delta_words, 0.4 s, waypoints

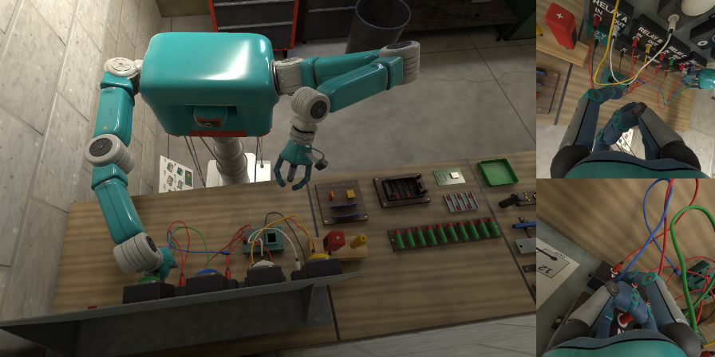R -281 831 99, 0 100 -2, 100 0 4, 0, tips 0 22 80, 4 0 121, 0 -7 98, -6 0 123. L 63 666 289, -18 80 -58, -24 -60 -76, 0, tips 0 -22 80, 15 0 123, 0 8 98, -15 0 123. Base. Camera 1860, 1 91 42, 100 -1 0

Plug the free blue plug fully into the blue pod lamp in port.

R left 1 down 2 away 1 tipaway 1t500502505i498500499m500490489r505500497 L near 1 tipaway 0t500499505i500500500m500509489r500500500 B500500500
